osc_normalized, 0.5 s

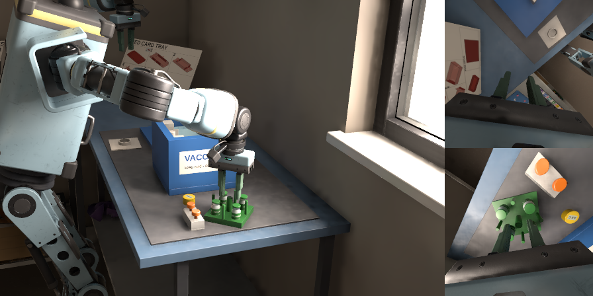R 405 -427 76, 0 0 -100, -76 66 0, 34. L 295 372 319, 0 0 -100, -85 -52 0, 34. Base. Camera -97 -1655 715, 34 87 -36, 94 -35 3

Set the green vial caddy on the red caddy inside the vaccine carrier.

[0.001, -0.001, -0.126, 0.000, 0.000, 0.000, 0.38, 0.000, 0.000, 0.000, 0.000, 0.000, 0.000, 0.37, 0.000, 0.000, 0.000]
